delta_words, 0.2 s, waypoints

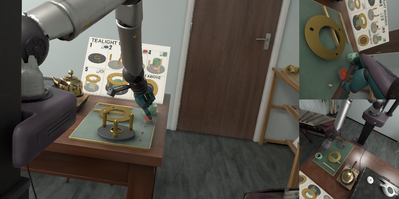R 43 442 1298, 50 86 8, -17 0 99, 34, tips 15 13 125, 15 81 126, 6 43 74, -10 40 66, -22 39 60. Camera 1271, 3 28 96, 99 -11 0

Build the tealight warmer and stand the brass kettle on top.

R down 18 tipaway 0t500500500i500500500m500500500r500501500l500500500
